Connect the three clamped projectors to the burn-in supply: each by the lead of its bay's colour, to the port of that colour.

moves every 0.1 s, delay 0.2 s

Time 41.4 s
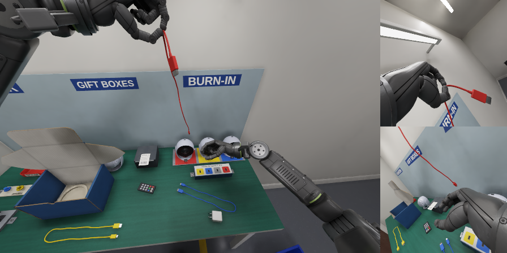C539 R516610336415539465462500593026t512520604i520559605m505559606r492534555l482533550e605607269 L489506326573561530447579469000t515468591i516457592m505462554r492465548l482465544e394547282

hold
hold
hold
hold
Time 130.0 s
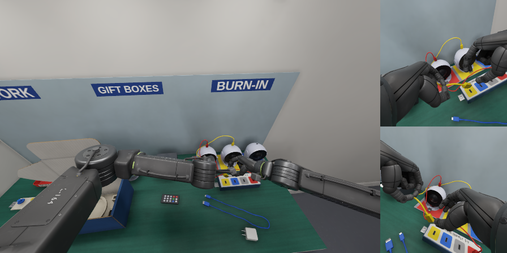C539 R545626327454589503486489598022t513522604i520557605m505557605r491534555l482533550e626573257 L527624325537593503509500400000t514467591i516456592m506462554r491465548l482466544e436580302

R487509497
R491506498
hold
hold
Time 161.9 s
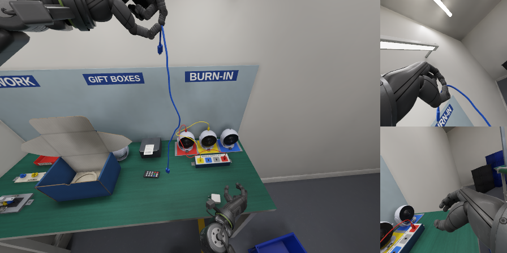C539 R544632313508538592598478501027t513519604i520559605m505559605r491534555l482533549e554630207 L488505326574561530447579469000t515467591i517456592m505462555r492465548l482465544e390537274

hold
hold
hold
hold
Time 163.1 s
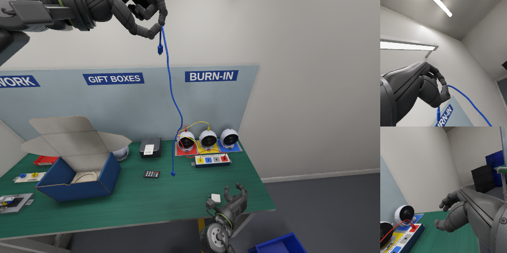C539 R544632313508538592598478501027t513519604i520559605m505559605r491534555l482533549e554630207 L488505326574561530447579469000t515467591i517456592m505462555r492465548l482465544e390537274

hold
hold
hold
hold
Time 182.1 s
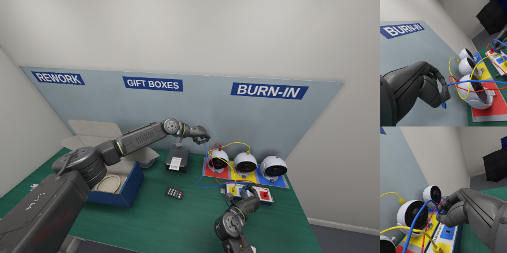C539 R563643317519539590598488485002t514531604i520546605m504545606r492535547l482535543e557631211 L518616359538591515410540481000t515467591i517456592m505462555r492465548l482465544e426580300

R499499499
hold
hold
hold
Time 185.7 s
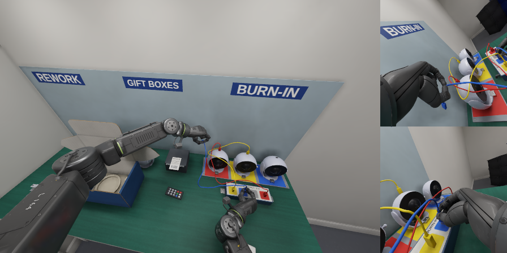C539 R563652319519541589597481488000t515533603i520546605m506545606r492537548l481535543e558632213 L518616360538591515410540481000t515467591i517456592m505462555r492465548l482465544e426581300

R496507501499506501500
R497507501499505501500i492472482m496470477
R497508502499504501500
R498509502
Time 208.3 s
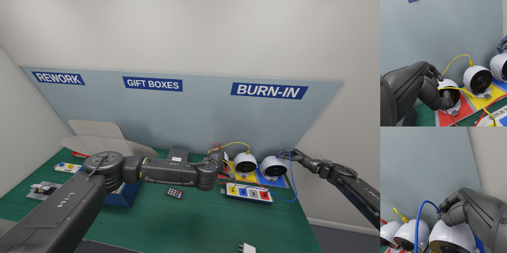C539 R612631352412539527527495596000t513534603i521543605m506547606r492536547l482535543e620594253 L538625337546585525487534407015t514480591i514441591m505463563r492466556l482467550e440586301

hold
hold
hold
hold
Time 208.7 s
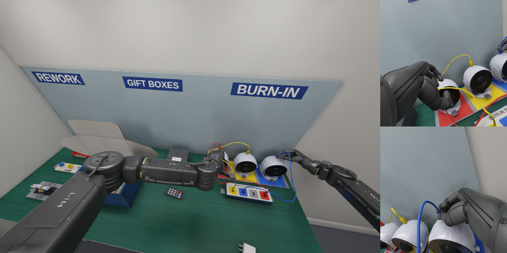C539 R612631352412538529529495596000t512534603i521543605m506547606r492536547l482535543e620594251 L538625337546585525487534407015t514480591i514441591m505463563r492466556l482467550e440586301

hold
R498506499499499500500
R498506500499498500500
R498507500499497500500
R498508500499497499500
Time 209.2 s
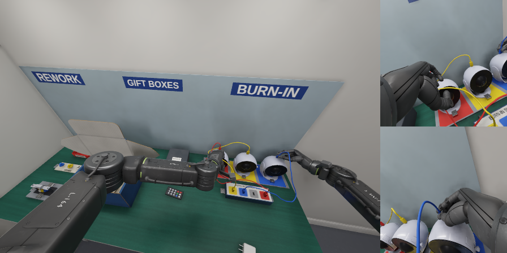C539 R612631352412538528529495596000t513534603i521543606m506547606r492536547l482535543e620594251 L538625337546585525487534407015t514480591i514441591m505463563r492466556l482467550e440586301

hold
hold
hold
hold
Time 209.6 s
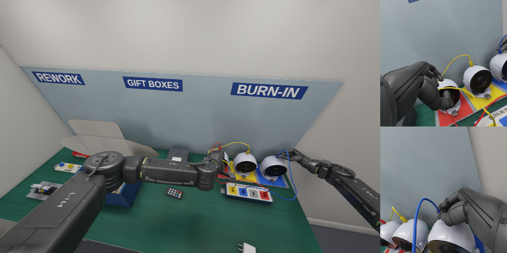C539 R612632353412539526526494596000t514534603i521544606m506546606r492536547l482535543e619595254 L539625337546585525487534407015t514480591i514441591m505463563r492466556l482467550e440586301

hold
R498508498
R498509498
R498510498
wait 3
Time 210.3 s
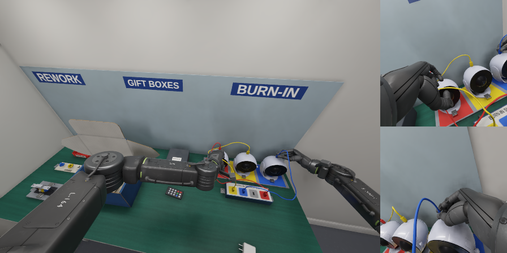C539 R613632353412539526526494596000t514534603i521545606m506546606r492536547l482535543e619595254 L539625337546585525487534407015t514480591i514441591m505463563r492466556l482467550e440586301

R498506498t507542467i490473484m497474482
R498502498t505537475i492476488m498477486l500500499
R498498498t503531482i493480490m498481489
R498495498t502526487i494482492m498484491
R498495498t502524489i495484493m499485492
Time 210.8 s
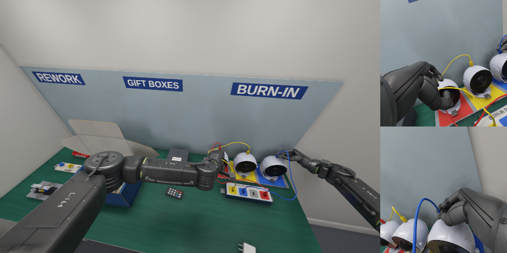C539 R612632353412539526526494596000t514534603i521545606m505547606r492536547l482535543e619595254 L538625337546585525487534407015t514480591i514441591m505463563r492466556l482467550e440586301

R498495498t503522490i496485494m499486493
Rt503521491i497486494m499487494
Rt504520492m501488494
Rt505520492i502487495l500500501
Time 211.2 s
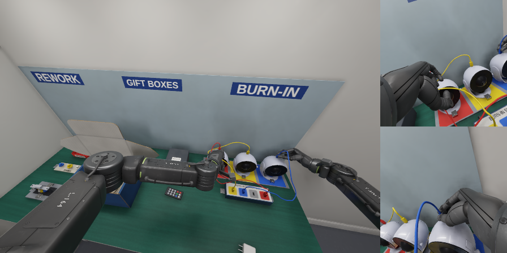C539 R612630352412539526526495596000t510532604i516545606m501546606r492536547l481535542e620593252 L538625337546585525487534407015t514480591i514441591m505463563r492466556l482467550e439586300

hold
Rt505521492m500489495
Ri496491496
hold
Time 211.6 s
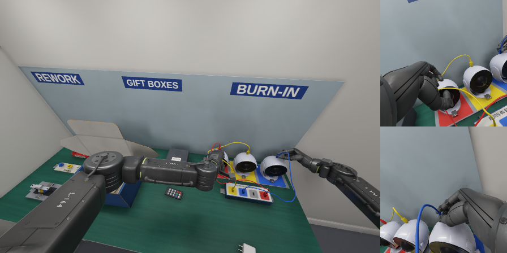C539 R611630352412539525526495597000t509531604i522541605m503546606r492536547l481535543e620593252 L538625337546585525487534407015t514480591i514441591m505463563r492466556l482467550e439586300

Rt505520493
R499500499
R499501499t505519493
R499502500
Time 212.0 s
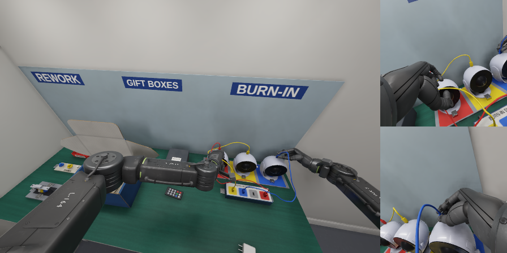C539 R612630352412539525526495597000t509531605i520542606m504546607r492536547l481535543e620593252 L538625337546585525487534407015t514480591i514441591m505463563r492466556l482467550e439586300

hold
hold
hold
hold
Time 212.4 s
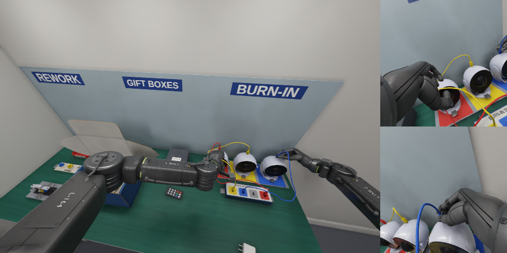C539 R612631353412539525526495597000t510531605i520542606m504546606r492536547l481535543e620593253 L538625337546585525487534407015t514480591i514441591m505463563r492466556l482467550e439586301

R499501500
R499502501
R499502501
R499502501
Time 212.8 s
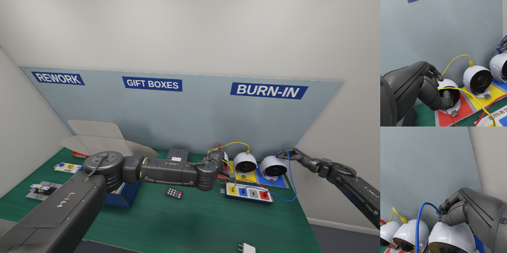C539 R612631353412539525525495597000t510531605i520543606m504545606r492536547l481535543e620594253 L538625337546585525487534407015t514480591i514441591m505463563r492466556l482467550e439586301

hold
hold
hold
Rt503518493i497490496m501491495
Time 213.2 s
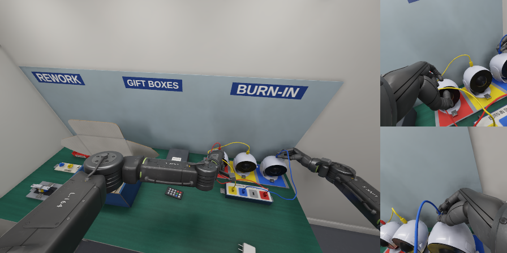C539 R612631353412539525525495597000t511531605i520543606m504545606r492536547l481535543e619594254 L538625337546585525487534407015t514480591i514441591m505463563r492466556l482467550e439586301

Rt502509496i499498499m501498497r500499501l501499502
Rt502497499i500509500m501508499r500498505l501498504
Rt501491500i500513500m500513500r500498508l500499504
Rt500489500i500515499m500513500l500499503
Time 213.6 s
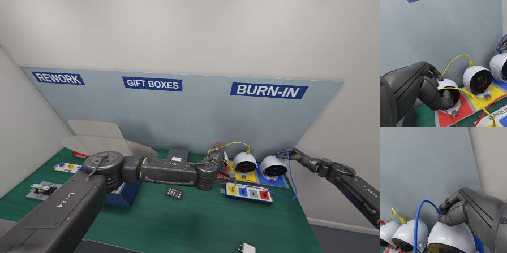C539 R612631353412539525525495597001t512530605i520544606m505545606r492536547l482535544e619594254 L538625337546585525487534407015t514480591i514441591m505463563r492466556l482467550e439586301

Ri500510499m500508500
Rt500496500i500504500m500502500r500500502l500500501
Rt500499500l500500501
Rt500501500i500499500l500500501
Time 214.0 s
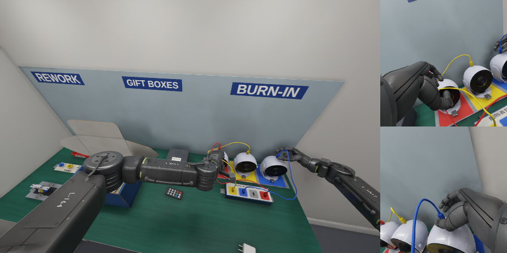C539 R612632353412539525526495597025t512520604i520558605m505558605r492534555l482533547e619594254 L538625337546585525487534407015t514480591i514441591m505463563r492466556l482467550e439586300

Rl501499502
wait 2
R502498498 L499499498
R510496495 L499497496
R519492493 L499495493e501495502
R524485491 L500492491
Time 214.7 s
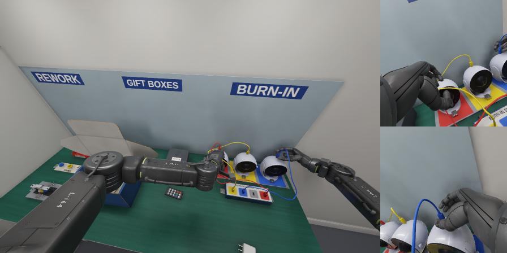C539 R612631353412539525526495597024t512521604i520558605m505558605r492534556l482532550e619594254 L538625337546585525487534407015t514480591i514441591m505463563r492466556l482467550e439586300

R526476490 L500491489
R525466487 L500490488
R525457483e512475489 L500490487
R522450478 L500490488
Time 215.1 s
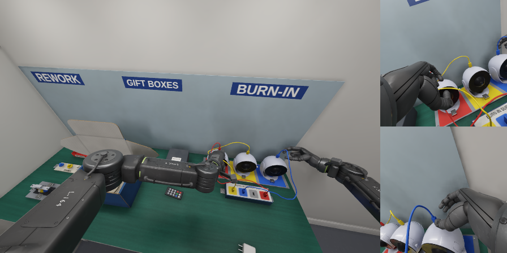C539 R620627351412539525526495597024t512521604i520558605m505558605r492534556l482532550e620591254 L538623334546585525487534407015t514480591i514441591m505463563r492466556l482467550e439584301

R519449475 L500491489
R513455477 L499493492
R507466483 L499495494
R502480490
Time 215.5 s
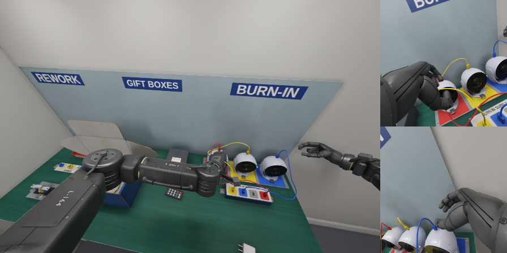C539 R628613345412540526526495596023t512521604i520558605m505558605r492534556l482532550e625581248 L539620331546585525487534407015t514480591i514441591m505463563r492466556l482467550e439584301

hold
hold
hold
hold
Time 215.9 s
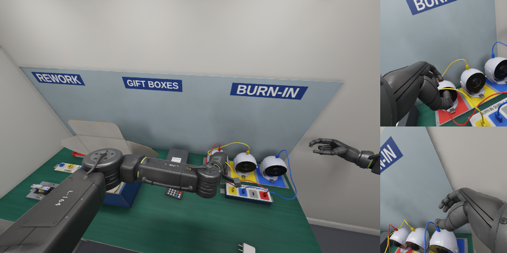C539 R631604341412539526526495596023t512521604i520558605m505558605r492534556l482532550e627575244 L539619330546585525487534407015t514480591i514441591m505463563r492466556l482467550e439584301

L499499498
hold
R498498497
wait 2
R498499497
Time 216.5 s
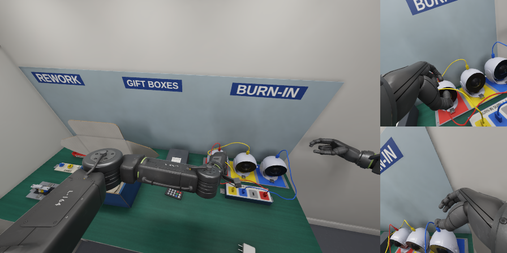C539 R631604341412539525526495597023t512521604i520558605m505558605r492534556l482532550e627575244 L539619329546585525487534407015t514480591i514441591m505463563r492466556l482467550e439584301

hold
hold
hold
hold
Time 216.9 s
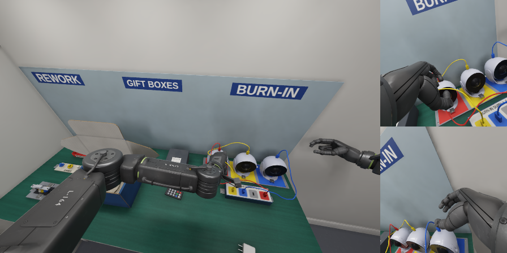C539 R631604341412539525526495597023t512521604i520558605m505558605r492534556l482532550e627575244 L539619329546585525487534407015t514480591i514441591m505463563r492466556l482467550e439584301

hold
hold
hold
hold
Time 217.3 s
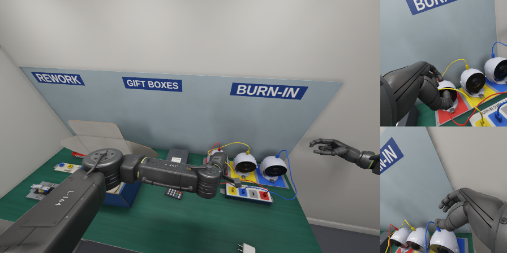C539 R631604341412539525526495597023t512521604i520558605m505558605r492534556l482532550e627575244 L539619329546585525487534407015t514480591i514441591m505463563r492466556l482467550e439584301

hold
hold
hold
hold
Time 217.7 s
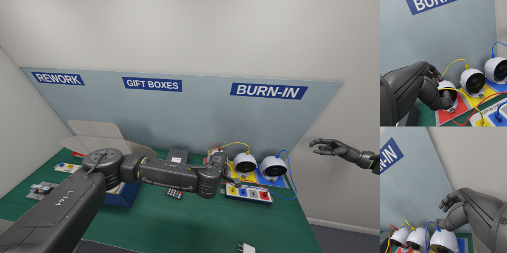C539 R631604341412539525526495597023t512521604i520558605m505558605r492534556l482532550e627575244 L539619329546585525487534407015t514480591i514441591m505463563r492466556l482467550e439584301

done
